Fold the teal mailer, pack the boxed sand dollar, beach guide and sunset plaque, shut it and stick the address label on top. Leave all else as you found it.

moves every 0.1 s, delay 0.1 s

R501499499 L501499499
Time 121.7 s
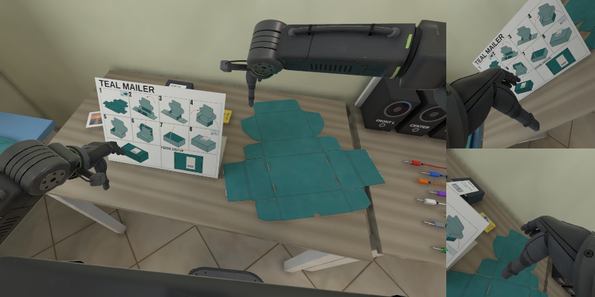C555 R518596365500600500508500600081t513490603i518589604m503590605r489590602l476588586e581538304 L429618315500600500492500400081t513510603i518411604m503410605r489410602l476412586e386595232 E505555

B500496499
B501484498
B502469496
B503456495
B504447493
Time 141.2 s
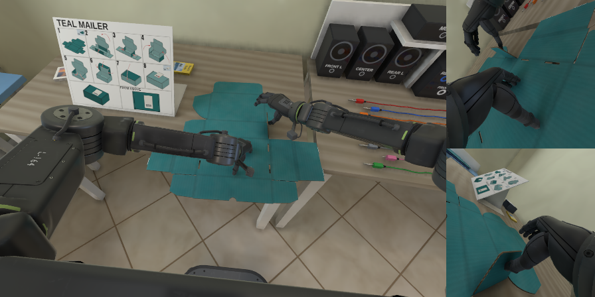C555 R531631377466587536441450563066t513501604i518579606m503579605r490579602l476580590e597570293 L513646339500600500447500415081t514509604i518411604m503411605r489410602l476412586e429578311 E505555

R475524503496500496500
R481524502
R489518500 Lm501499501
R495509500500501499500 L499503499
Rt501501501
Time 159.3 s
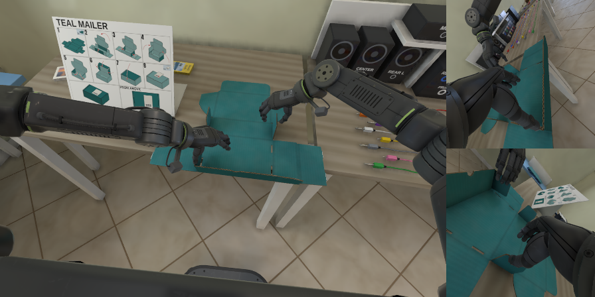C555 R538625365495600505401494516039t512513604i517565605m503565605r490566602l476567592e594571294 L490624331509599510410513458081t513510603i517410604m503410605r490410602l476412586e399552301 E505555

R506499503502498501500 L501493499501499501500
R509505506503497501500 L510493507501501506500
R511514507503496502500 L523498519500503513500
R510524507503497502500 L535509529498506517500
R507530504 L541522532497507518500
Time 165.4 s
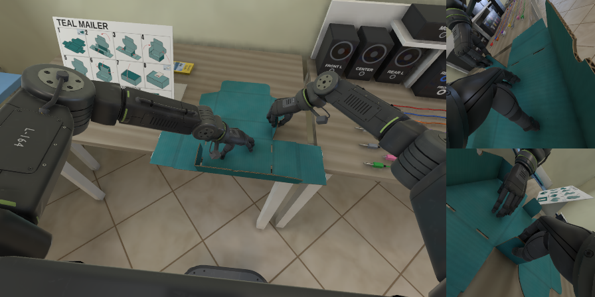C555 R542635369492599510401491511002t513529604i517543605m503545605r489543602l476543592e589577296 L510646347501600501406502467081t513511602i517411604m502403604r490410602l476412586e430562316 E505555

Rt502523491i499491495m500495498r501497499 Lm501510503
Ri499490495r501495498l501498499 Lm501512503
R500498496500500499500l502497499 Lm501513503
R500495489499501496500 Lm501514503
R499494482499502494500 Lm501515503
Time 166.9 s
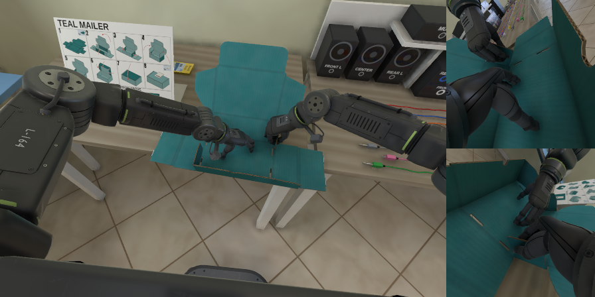C555 R540639352513599509402512514000t513533604i516543604m503543604r490541602l476541591e600573291 L510646347503600502405503468081t512510603i518411604m505411605r490410602l476412586e430562317 E505555

R498523496499504498500
R499522498500504498500 Lm497515502
R499522499500504498500t501520491i500489495r500498499l501500500 Lt500497500m498512502
R499518500500504499500 Lm499509502
R501515501 Lm499507502
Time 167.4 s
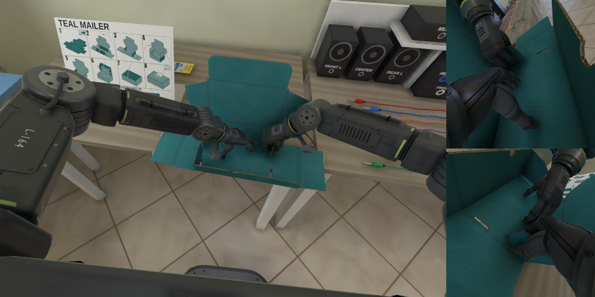C555 R539645350516598509403514519000t516534604i515544604m503543604r490540601l480541591e599575291 L510646348503600502406503467081t512508603i518411604m502419606r490410602l476412586e430562317 E505555

Rt500520491i502490496 Lm500504502
Lm500502502
Lt501499500m500501502
Lm500499502
Lm500497502
Lm500496502
Lt501499501m500494502
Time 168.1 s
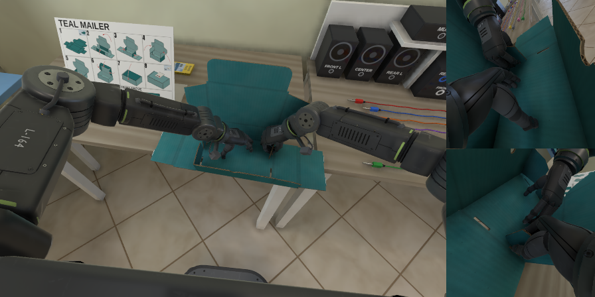C555 R539645350516598509403514521000t515533604i518544605m503542603r489540601l481541591e600576291 L510646348503600502406503467080t513507602i518411604m503418606r490410602l476412586e430562317 E505555

Lm500493502
Lm500492501
Lt501500500m500490501
L499512500m500489500
Lm500488500
Lm500487499
Lm500485499
R503511503495500500500 Lm500484499
R503511503491500501500
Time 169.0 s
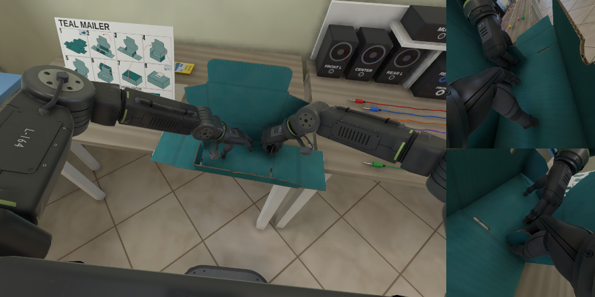C555 R539645350516598509403514521000t515533604i518544605m503542603r489540601l481541591e600576291 L510646348502600502406503467081t513506603i518411604m504411606r490410602l476412586e430562317 E505555

R503511504489501501500 Lm500493498
hold
R503512503494501500500 Lm500501500
R503513502 Lt502500500m500503500
Li500499500m500505501
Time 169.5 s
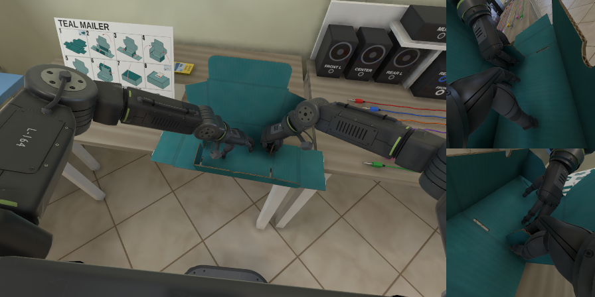C555 R539645350515599502403514519000t515533604i518544605m503542603r489540601l482540591e597576293 L510647348500600501406500467081t512507603i517411604m503401604r490410602l476412586e431562318 E505555

Lt503500500m500507501
Lm501509502
Lm501510503
Li501500500m501512503
Lm501513503
Lm501514503
Lt504499501m501515503
Li500499499m501516503
Lm501516503
Lm501516503
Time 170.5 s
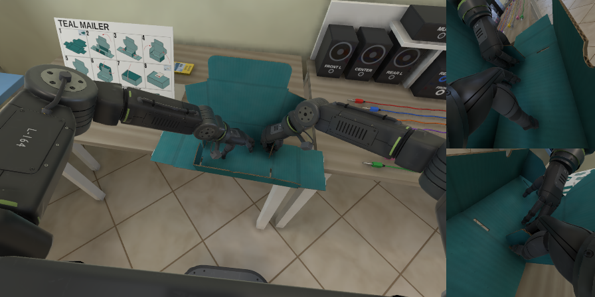C555 R538645350515599502403514519000t515533604i518544605m503542603r489540601l482540591e597576292 L510647348501600501406501467081t513508603i518411604m503406604r490410602l476412586e431562318 E505555

Lt504499500i500499500m500516502
Li500500501m500516503
Lm500516503
Lt504498501m501516503
hold
hold
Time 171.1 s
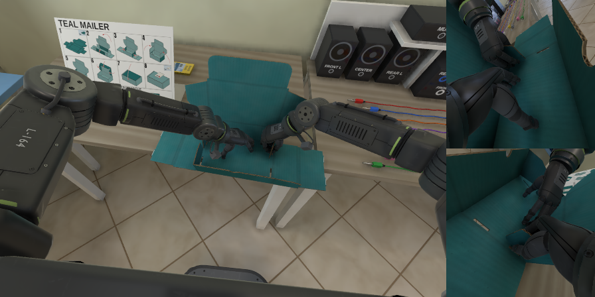C555 R538645350515599502403514519000t515533604i518544605m503542603r489540601l482540591e597576292 L510646348502600502406502467081t513508603i518411604m503410605r490410602l476412586e431562318 E505555

hold
Lt504499500
hold
hold
Lt503498501
Lm500515503
hold
hold
Lt503499500
Lm500515502
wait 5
Lt503498500
hold
hold
L496509500t503498501
L495498499496501499500
L493484498494503495500
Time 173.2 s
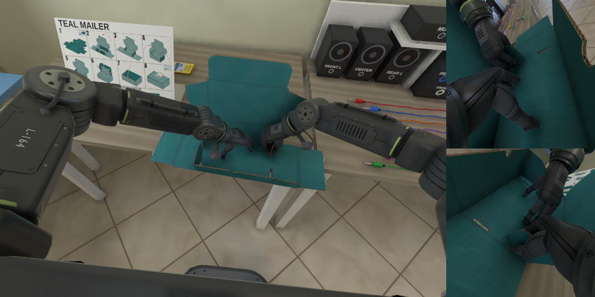C555 R538645350515599502403514519000t515533604i518544605m503542603r489540601l482540591e597576292 L510646348502600502406503467081t513508603i518411604m503410605r490410602l476412586e430562317 E505555

L489468495495502489500t500501500m500512501
L486456492497500485500t497503500m500493499
L483456488499495483500t497504500m500487498
L482460487501492483500m500488498
L481465486501490482500m500493499
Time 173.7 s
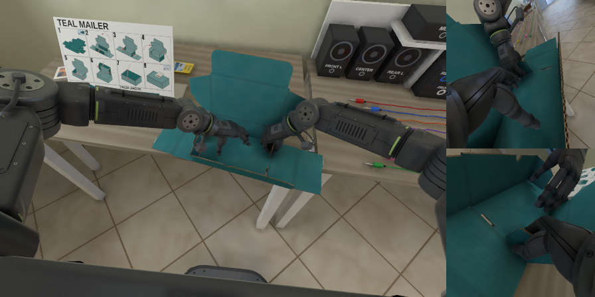C555 R539645350515599501403514519000t515533604i518544605m503542603r489540601l480541591e597576291 L506633344519598497407517467081t514510603i518411604m503417607r490410602l476412586e416560312 E505555

L481468485502490482500
L480472484502490482500
L479476483503490482500
L477483484504489482500
L474490484505489483500
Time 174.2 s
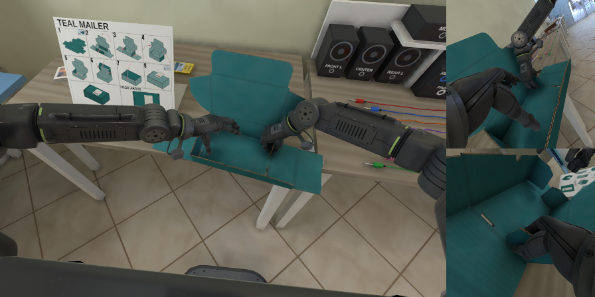C555 R539645350515599501403515519000t515533604i518544605m503542603r489540601l480541591e597576292 L498618338544590506421542455081t513510603i518411604m503410606r490410602l476412586e396565297 E505555

L471499484506488484500
L469506484507488485500
L467512483507487486500
L466516483507487487500
L465519482507486488500
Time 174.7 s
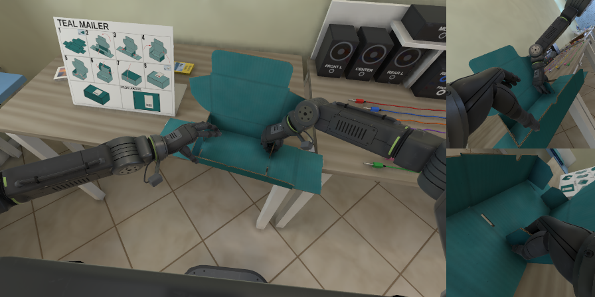C555 R539645350515599501403515519000t515533604i518544605m503542603r489540601l480541591e597576292 L486617331562575523443563448081t513510603i518411604m503410606r490410602l476412586e385584271 E505555

L464521482507485489500
L463521482507483490500
L463521482506482491500
L464521481505482492500
L465521481504482492500
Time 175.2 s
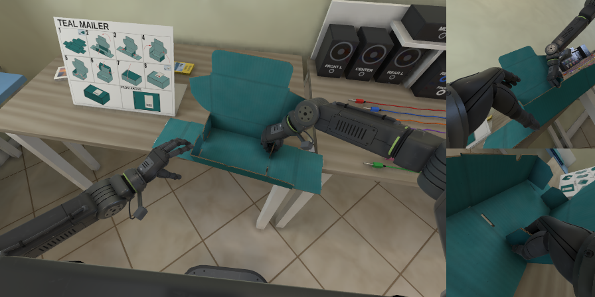C555 R539645350515599501403515519000t515533604i518544605m503542603r489540601l480541591e597576292 L470625324566560546468577445081t513510603i518411604m503410606r490410602l476412586e386596240 E505555

L467519482503482494500
L470518484502483495500
L479512489501487497500
hold
L497502499
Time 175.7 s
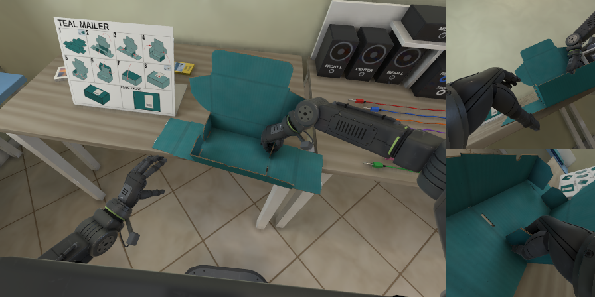C555 R539645350515599501403515519000t515533604i518544605m503542603r489540601l480541591e597576292 L455632317557552564490582443081t513511603i518411604m503410606r490410602l476412586e393599219 E505555

hold
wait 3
L502500501
hold
hold
hold
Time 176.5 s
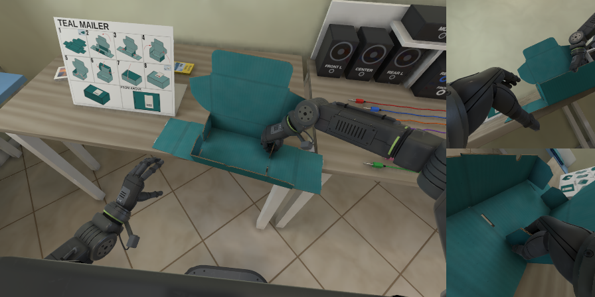C555 R539645350515599501403515519000t515533604i518544605m503542603r489540601l480541591e597576292 L454633317555552565491582443081t513511603i518411604m503410606r490410602l476412586e394600217 E505555

Li500499500
Lt500504498i500494497m500497498r500499499
Lt500512494i500487493m500490495r500494497l500497498
Lt499517490i500483489m500484490r500486492l500494496
Lt498516488i500484488m500484488r500485490l498487489
Lt500510491i500488490m500488490r500486489l498486487
Li500492492r500491492l499491490
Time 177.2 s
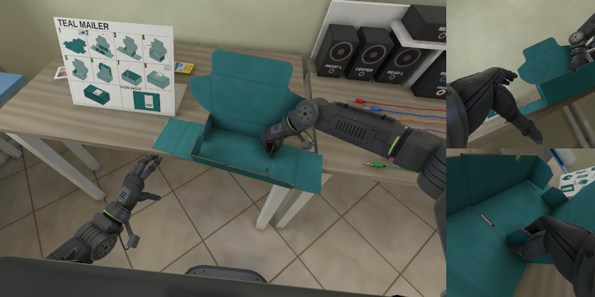C555 R539645350515599501403515519000t515533604i518544605m503542603r489540601l480541591e597576292 L454633317555552565491582443081t512527594i518396596m503396596r489398595l476405581e394600217 E505555

Lt501502498i500497497
Ll499497496
L501499504499501502500t500496504i500507506m500505504r500504504l501504504
L500496511496502508500t500490508i500513509m500511508r500510509l501509509
L500493517492503514500t500489508i500515510m500512509r500511509l501512510
